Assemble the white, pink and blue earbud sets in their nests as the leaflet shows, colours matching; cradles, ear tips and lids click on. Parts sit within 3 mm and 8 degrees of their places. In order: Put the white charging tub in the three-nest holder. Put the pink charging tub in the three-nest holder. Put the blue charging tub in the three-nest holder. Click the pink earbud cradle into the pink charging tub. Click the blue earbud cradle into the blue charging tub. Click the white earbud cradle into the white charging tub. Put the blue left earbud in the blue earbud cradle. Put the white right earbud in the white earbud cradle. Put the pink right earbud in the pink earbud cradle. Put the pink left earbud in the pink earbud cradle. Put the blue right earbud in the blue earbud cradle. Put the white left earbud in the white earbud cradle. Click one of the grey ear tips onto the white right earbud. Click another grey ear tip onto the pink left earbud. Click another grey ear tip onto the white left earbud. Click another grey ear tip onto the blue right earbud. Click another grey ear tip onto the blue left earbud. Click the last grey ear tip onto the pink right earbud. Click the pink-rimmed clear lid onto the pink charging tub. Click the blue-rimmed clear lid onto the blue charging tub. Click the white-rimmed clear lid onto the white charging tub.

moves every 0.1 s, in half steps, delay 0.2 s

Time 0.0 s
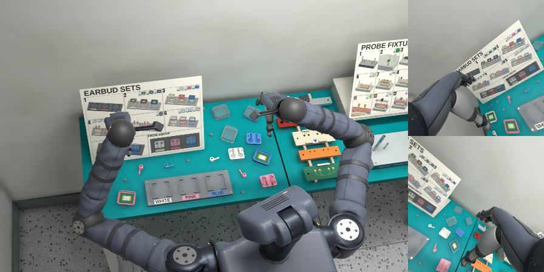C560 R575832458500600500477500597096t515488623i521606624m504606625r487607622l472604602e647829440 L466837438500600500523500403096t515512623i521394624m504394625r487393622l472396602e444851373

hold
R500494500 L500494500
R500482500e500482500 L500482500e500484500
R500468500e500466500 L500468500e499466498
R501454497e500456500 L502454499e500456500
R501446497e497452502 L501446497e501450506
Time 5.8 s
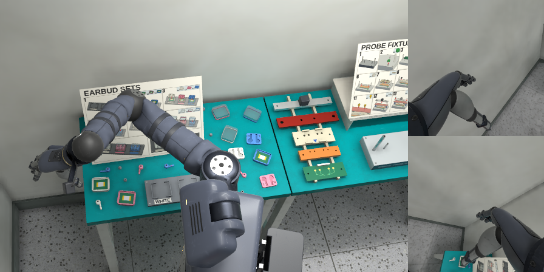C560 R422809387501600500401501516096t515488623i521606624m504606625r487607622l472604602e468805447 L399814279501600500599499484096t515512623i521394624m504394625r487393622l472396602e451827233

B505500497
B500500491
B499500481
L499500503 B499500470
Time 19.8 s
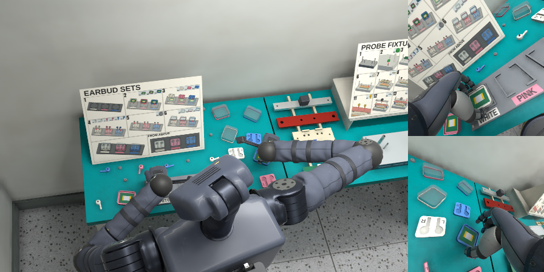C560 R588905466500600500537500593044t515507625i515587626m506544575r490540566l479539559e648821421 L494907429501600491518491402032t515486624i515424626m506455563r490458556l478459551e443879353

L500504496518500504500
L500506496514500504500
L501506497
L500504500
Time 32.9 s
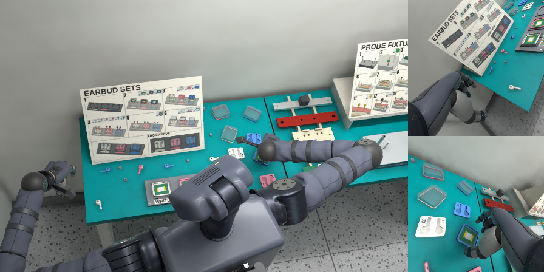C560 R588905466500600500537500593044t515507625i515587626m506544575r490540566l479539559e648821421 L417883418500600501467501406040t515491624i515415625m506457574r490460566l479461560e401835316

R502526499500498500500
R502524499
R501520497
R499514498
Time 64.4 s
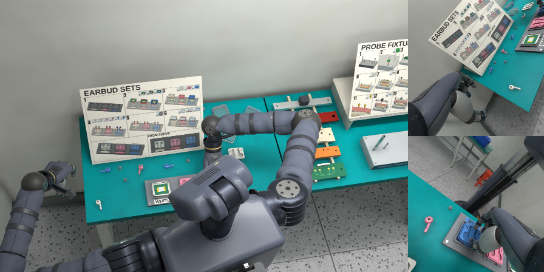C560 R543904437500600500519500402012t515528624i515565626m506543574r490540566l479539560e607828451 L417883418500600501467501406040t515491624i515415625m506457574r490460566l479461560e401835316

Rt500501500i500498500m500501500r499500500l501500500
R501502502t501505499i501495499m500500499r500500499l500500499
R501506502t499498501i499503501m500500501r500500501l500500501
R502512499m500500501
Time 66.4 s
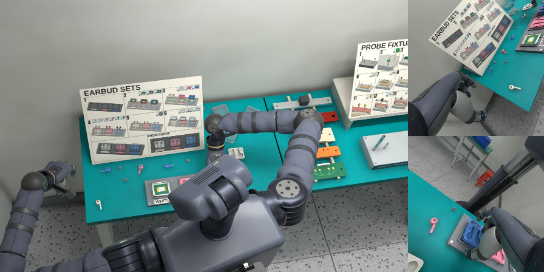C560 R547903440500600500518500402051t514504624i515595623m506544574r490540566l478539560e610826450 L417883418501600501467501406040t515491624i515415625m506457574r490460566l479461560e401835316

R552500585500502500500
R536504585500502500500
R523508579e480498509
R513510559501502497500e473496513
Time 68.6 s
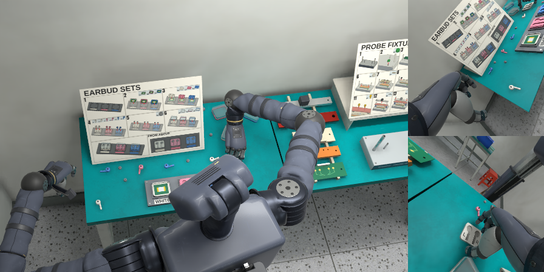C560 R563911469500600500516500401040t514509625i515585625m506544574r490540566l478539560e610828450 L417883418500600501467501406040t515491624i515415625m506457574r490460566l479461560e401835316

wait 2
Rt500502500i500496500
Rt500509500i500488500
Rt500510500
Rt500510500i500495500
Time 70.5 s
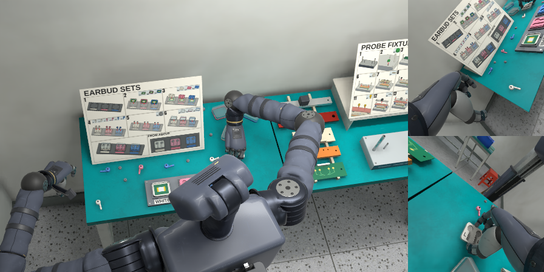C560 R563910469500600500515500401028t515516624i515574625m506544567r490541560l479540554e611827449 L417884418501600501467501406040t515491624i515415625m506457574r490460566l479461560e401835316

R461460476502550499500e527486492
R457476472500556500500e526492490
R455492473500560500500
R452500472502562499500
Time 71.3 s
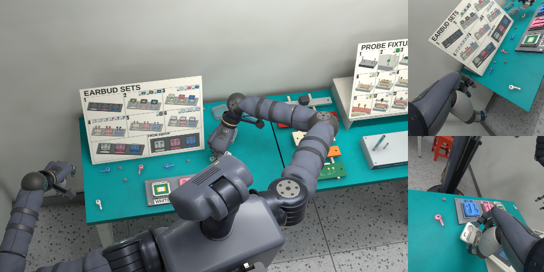C560 R547901459503600502446503416028t515516624i515574625m506544567r490541560l479540554e620824446 L417883418501600500467501406040t515491624i515415625m506457574r490460566l479461560e401835316

R453502474502562499500e511490496
R453502474500560500500
R453500474499560498500
R455500473499558498500
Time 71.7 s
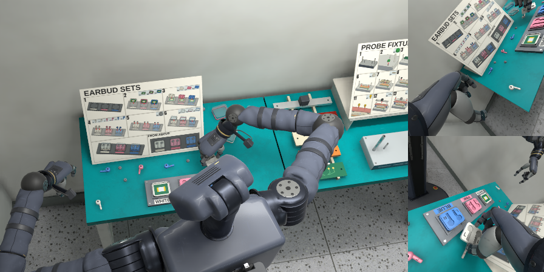C560 R537901453505600500414504449028t515516624i515574625m506544567r490541560l479540554e623823445 L417883418500600501467501406040t515491624i515415625m506457574r490460566l479461560e401835316

R455500473500556500500
R455500473500558500500e486520503
R458500473499558498500e482536501
R456500474499560498500
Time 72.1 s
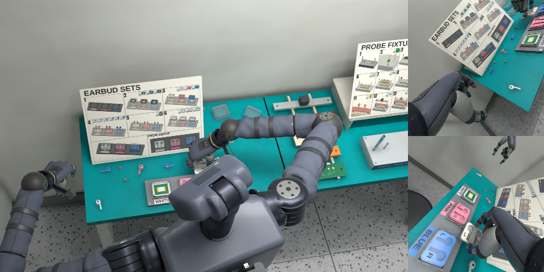C560 R526901448506600498401505490028t515516624i515574625m506544567r490541560l479540554e621823446 L417883418500600501467501406040t515491624i515415625m506457574r490460566l479461560e401835316

R453500474499562498500
R451498475500562500500
R452498476500562500500
R454500475500562500500
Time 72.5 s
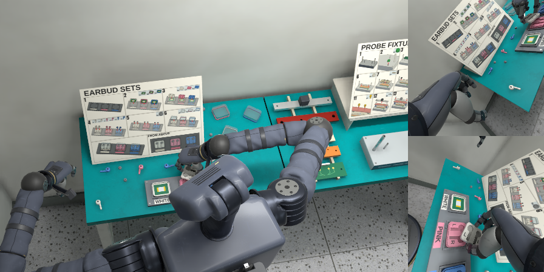C560 R515901441505600493408507539028t515516624i515574625m506544567r490541560l479540554e612836446 L417883418500600501467501406040t515491624i515415625m506457574r490460566l479461560e401835316

R453502474499562498500
R453502474497562499500e409554494
R455500473497562499500e405548489
R458504473499558498500
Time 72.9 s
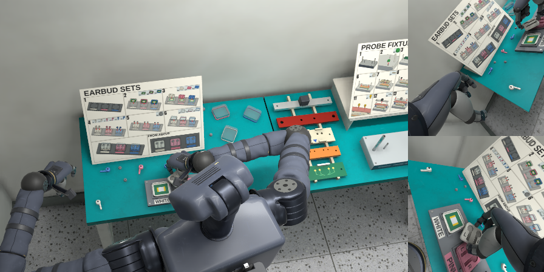C560 R506901436502600491432508573028t515516624i515574625m506544567r490541560l479540554e600846446 L417883418500600501467501406040t515491624i515415625m506457574r490460566l479461560e401835316

R461508476499552498500
R471510482500538500500
R481510487500526500500
R492506493500514500500
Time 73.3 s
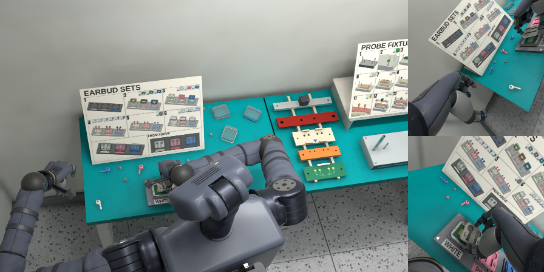C560 R496901430498599489469509595028t515516624i515574625m506544567r490541560l479540554e581856442 L417884418500600501467501406040t515491624i515415625m506457574r490460566l479461560e401835316

R496502497
hold
hold
hold
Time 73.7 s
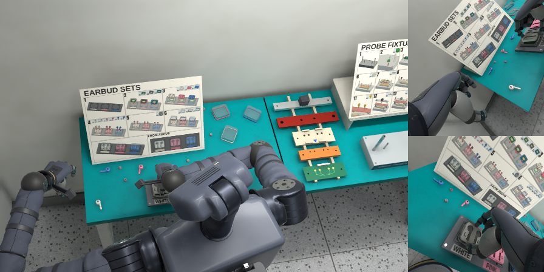C560 R494903428496599490481509598028t515516624i515574625m506544567r490541560l479540554e575860439 L417883418500600501467501406040t515491624i515415625m506457574r490460566l479461560e401835316

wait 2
R501508502499500498500t499506500r499501499
R500516500498500497500
R499516498
R502510499
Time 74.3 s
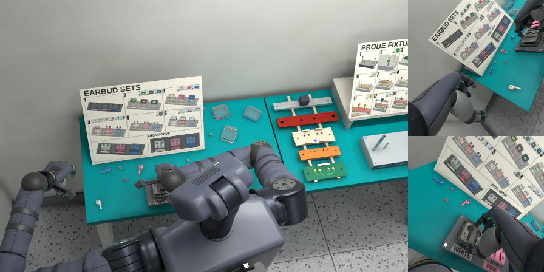C560 R494905428498599489481510598028t514516624i515574625m506544567r490542559l478540554e575860439 L417883418500600501467501406040t515491624i515415625m506457574r490460566l479461560e401835316

R504504500499500498500
R505502502500498496500
R504502503501498493500
R499502503501500493500
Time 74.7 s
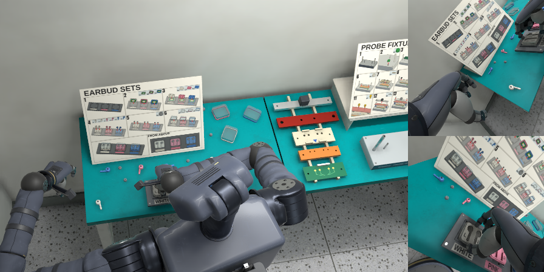C560 R494906428499599489480511597028t514516624i515573625m506544567r490542559l478540554e575860438 L417883417500600501467501406040t515491624i515415625m506457574r490460566l479461560e401835316

R497502504
R497502504502500499500
R499502498510500501500e494496501
R500502496518500504500
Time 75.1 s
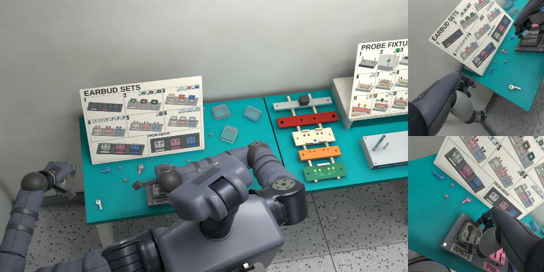C560 R494906429503599490481510598028t514515624i515573625m506544567r490542559l478540554e573860438 L417884418501600501467501406040t515491624i515415625m506457574r490460566l479461560e401835316

R500502496
R501502497
R501502497
Rt501507499
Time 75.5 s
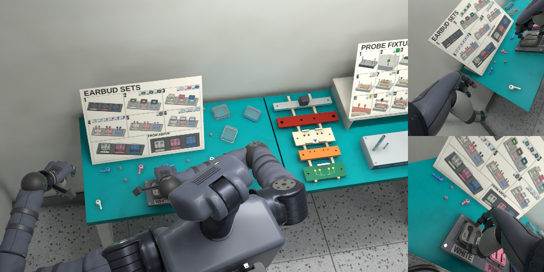C560 R494906429501600498481502598028t514516624i515573625m506544567r490542559l478540554e572860438 L417883417500600501467501406040t515491624i515415625m506457574r490460566l479461560e401835316

hold
hold
Rt500503500i500497500
R503498501t500499500i500499500
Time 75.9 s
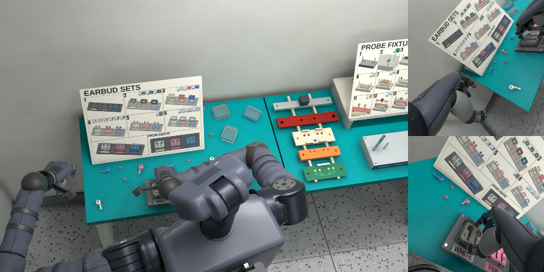C560 R494907429501600498481502598028t514516624i515574625m506544567r490542559l478540554e572860438 L417884418501600501467501406040t515491624i515415625m506457574r490460566l479461560e401835316

R503496501t500498500i500501500
R500494500502500499500t500497500i500502500
R501488497503500501500t500496500i500504500
R500486496504500503500t500496500i500506500m500500502r500500502l500500501
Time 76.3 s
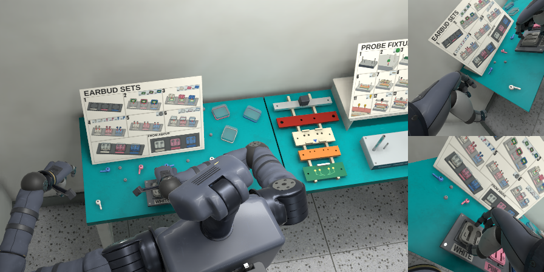C560 R494906429501600498481502598031t514514624i515575625m506544567r490542559l478540554e572860438 L417884418500600501467501406040t515491624i515415625m506457574r490460566l479461560e401835316

R501490497t500498500m500500504l501499503
Rt501500500i501504500m500500506l501498503
Ri500502500r500500502l501499503
Ri500501500m500500503r500500502l500500502
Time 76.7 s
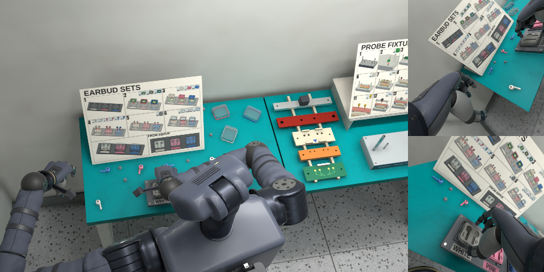C560 R494904428500600500481500598036t514511624i515581625m506544570r490542561l479540556e572860438 L417883418501600501467501406040t515491624i515415625m506457574r490460566l479461560e401835316

Rt501505500i500495500m500500502r500498505l500500503
Rt500512500i500488500l500500502
Rt500512500i500488500
Rt500511500i500488500
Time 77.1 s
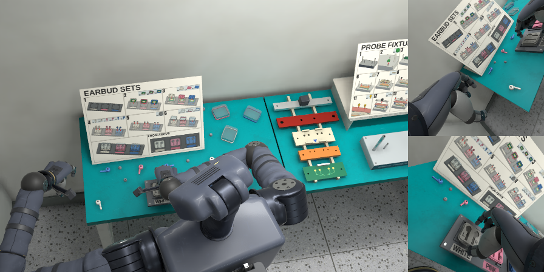C560 R494904428500600500481500598033t515514624i515579625m506544574r490540565l479539559e572860438 L417883418500600501467501406040t515491624i515415625m506457574r490460566l479461560e401835316

Rt500510500i500495500
Rt500503500i500495500
Rt500504500i500496500
Rt500502499r500501499
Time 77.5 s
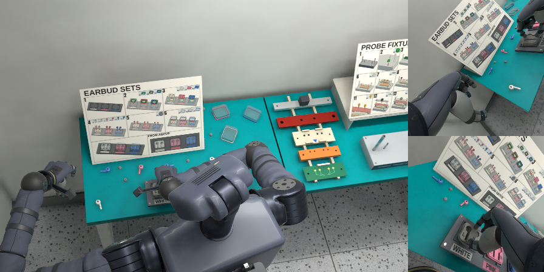C560 R494904428500600500481500598012t515528625i515567625m506544574r490540566l478539560e572860438 L417883418500600501467501406040t515491624i515415625m506457574r490460566l479461560e401835316

Rt501508498i501493498m500500498r500501498l500500498
Rt500502499i500497499m499500500r500501500l501500500
Rt500505499i501494499m500500499r500500499l501500499
R500506500t500498501i500502501m500500501r500500501l500500501
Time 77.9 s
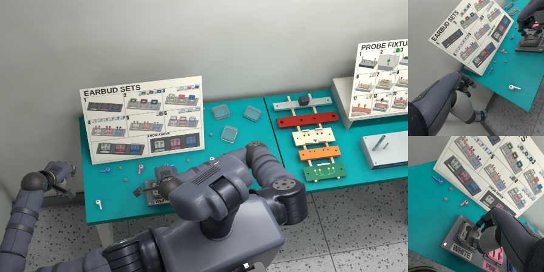C560 R494904428500600500481500598004t516533623i516560624m506544573r490541565l478539559e572860438 L417883418500600501467501406040t515491624i515415625m506457574r490460566l479461560e401835316

R500512500t500503500i500497500m500500499r500500499l500500499
R500514500t499497501i499505501m500500501r500500501l500500501
R502512499t500497501
R502514499t500497501i499505501
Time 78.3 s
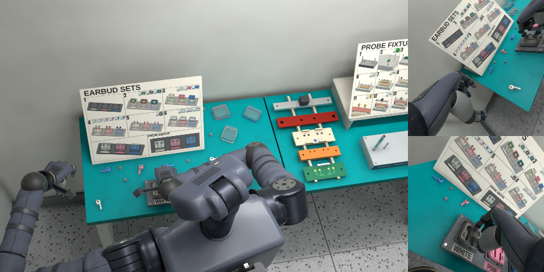C560 R494905428500600500481500598004t515533624i516559625m506544573r490540565l478539559e572860438 L417883417500600501467501406040t515491624i515415625m506457574r490460566l479461560e401835316

Rt500496501i499506501
R503514501t500495501
Ri499507501
Rt500494502
Ri499508502
R503512501t500488502i499512502
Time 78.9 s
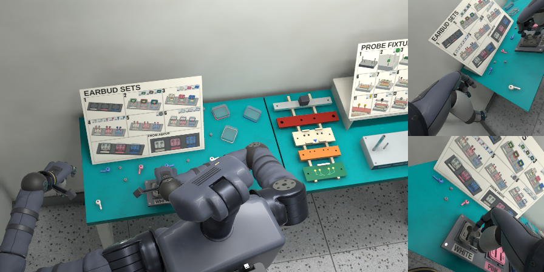C560 R494905428499600500481500598004t515533624i516560624m506544574r490540566l478539560e572860438 L417883417500600501467501406040t515491624i515415625m506457574r490460566l479461560e401835316

R502504499t500482501i499517501
R503492498t500480500i499518500
R503476501t500484500i499515500e494488510
R501464502t500500499i500500499
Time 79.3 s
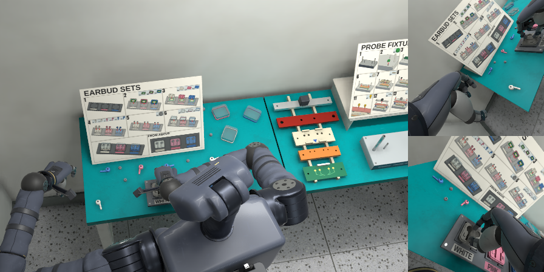C560 R494905428500600500481500598021t515522625i515572626m506544574r490540566l478539560e572860438 L417884417501600501467501406040t515491624i515415625m506457574r490460566l479461560e401835316

R500474500t500506500i500493500
Rt500508500i500492500
Ri500495500
hold
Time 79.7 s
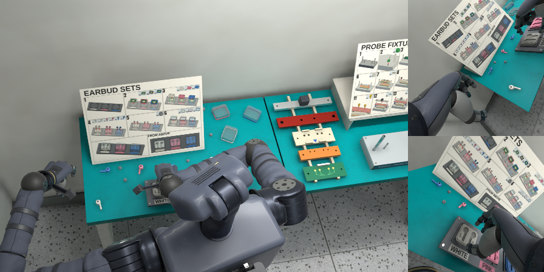C560 R494899428500600500481500598026t515518624i515575625m506544574r490540566l478539560e571858440 L417883418501600501467501406040t515491624i515415625m506457574r490460566l479461560e401835316

hold
Rt500497501i500504501
Rt500486502i500515502
Rt500475501i500523501
Rt500474498i500527497
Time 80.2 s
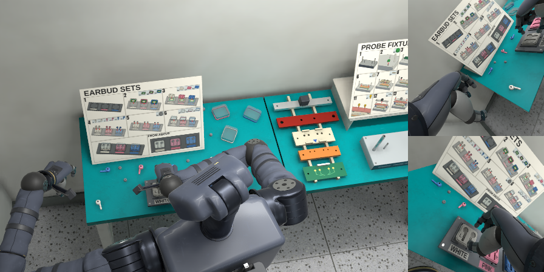C560 R494899428500600500481500598025t515520625i515575626m506544574r490540566l479539560e571858440 L417883418500600501467501406040t515491624i515415625m506457574r490460566l479461560e401835316

Rt500479496
Rt500489497
hold
hold
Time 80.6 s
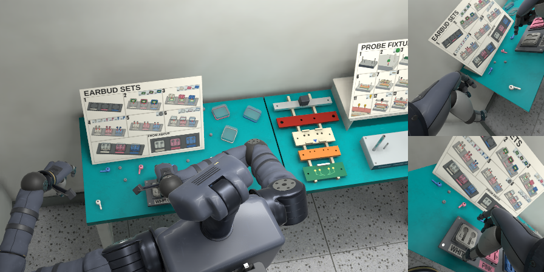C560 R494900428500600500481500598068t515491624i515604624m506544574r490540566l478539560e571858440 L417883418500600501467501406040t515491624i515415625m506457574r490460566l479461560e401835316

hold
R485500506499496498500t500512502i500488502
R466500512501490497500t500516500i500482498
R442500523502482495500t500516497i500484496
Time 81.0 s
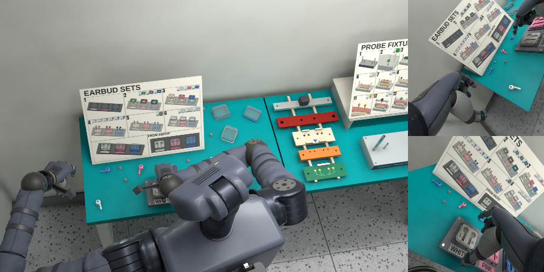C560 R493900429501600500479500598068t515490623i515602624m506544574r490540566l479539560e570858440 L417883418500600501467501406040t515491624i515415625m506457574r490460566l479461560e401835316

R424502531502474492500t500512491i500488487
R412508535504468491500t501512484i501489485e444468506
R409514535504462491500t501510486i502490488e443466504
R408514536505456493500t501511491i502490495e448468502
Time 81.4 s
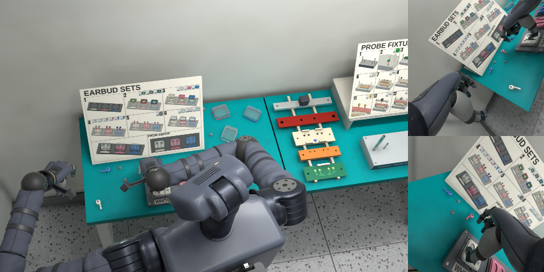C560 R480900434506600501465501594039t515509618i515582616m506544574r490540566l479539560e563855440 L417883418500600501467501406040t515491624i515415625m506457574r490460566l479461560e401835316

R410514536506450494500t501510497i501492499e452470500
R414516535506446494500t500501499i500496499
R422518532507442496500t500499500i500498500
R434520525508446498500t500501500i500499500
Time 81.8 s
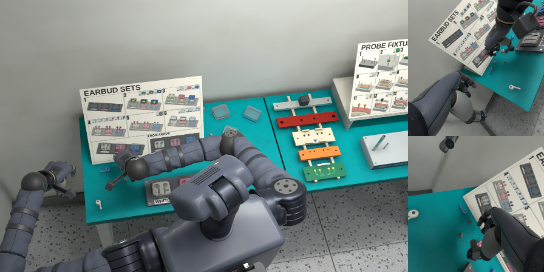C560 R461904442511599508435501576020t517522607i517570608m506544574r490540566l479539560e551848441 L417884418500600501467501406040t515491624i515415625m506457574r490460566l479461560e401835316

R447520520508452498500
R464518513506464499500t500505499
R480512509504476500500t500502499i500497499r500500499l500500499e497512490
R493506504t500502500i500499500r500499500l501500500e502516492
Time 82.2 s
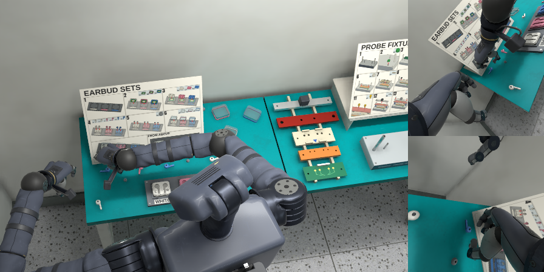C560 R446908448510598518411501545018t517523606i517569607m506544574r490540566l479539560e542843439 L417884418500600501467501406040t515491624i515415625m506457574r490460566l479461560e401835316

Rt500502500i500498500m500500499r500500499l500500499
R501500502t501500501i500501501m499500500r500500501l501500500
Rm500500501
Rm500500501l500500501
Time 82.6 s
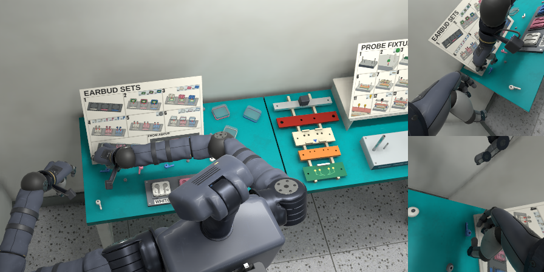C560 R445909449509598519409500540015t517526607i517568608m506544574r490540566l479539559e542845438 L417883418500600501467501406040t515491624i515415625m506457574r490460566l479461560e401835316

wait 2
Re504510495
Rr500500499e507530484
Re507542475
R499500498500498500500e507544471
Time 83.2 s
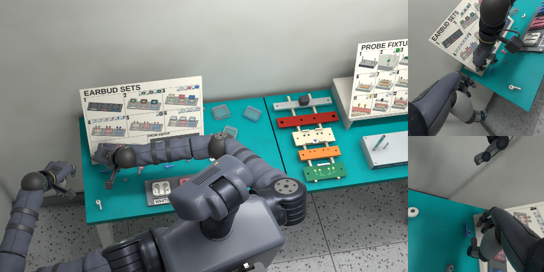C560 R445909449508598519409500540016t518525607i517568608m506544575r490540567l478539560e543848436 L417883418501600501467501406040t515491624i515415625m506457574r490460566l479461560e401835316

Re505542468
R500500500500500500500e502540467
R503500501e501530474
hold
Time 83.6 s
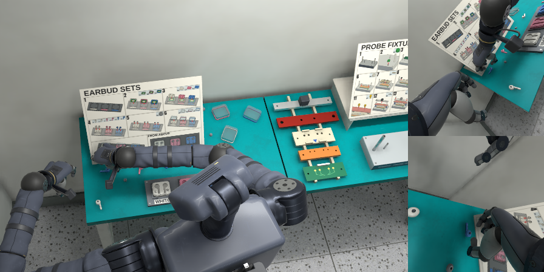C560 R445909449508598519408500540016t518525607i517568608m506544575r490540566l478539560e544858429 L417883418501600501467501406040t515491624i515415625m506457574r490460566l479461560e401835316

R500500500
hold
hold
R500502500
